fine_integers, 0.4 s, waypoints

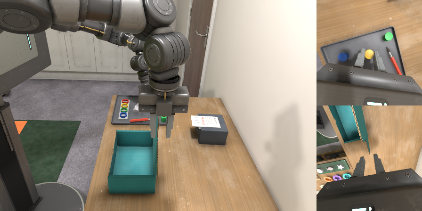R 659 -148 276, 0 0 -100, 96 27 0, 26. L 543 343 49, 42 -11 -90, -24 -97 0, 24. Base. Camera 738 -607 644, -16 83 -53, 97 22 5
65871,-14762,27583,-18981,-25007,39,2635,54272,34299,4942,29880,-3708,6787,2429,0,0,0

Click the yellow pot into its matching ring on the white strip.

65813,-14745,27620,-18985,-25012,37,2635,41944,34998,6950,28637,-7373,6468,42,1,-1,3
